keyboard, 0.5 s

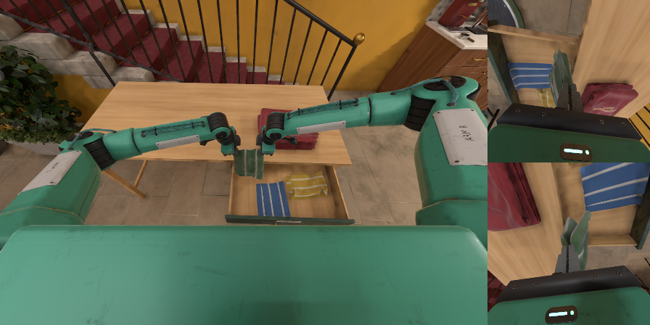R 84 601 448, -13 97 22, -2 22 -98, 2. L -38 599 444, 23 95 20, 2 -21 98, 4. Base. Head 0 57. Camera 1607, 0 84 54, 100 0 0

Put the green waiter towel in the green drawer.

R> d1 f49 w15 i4 x1 L> f49 w17 i4 x4
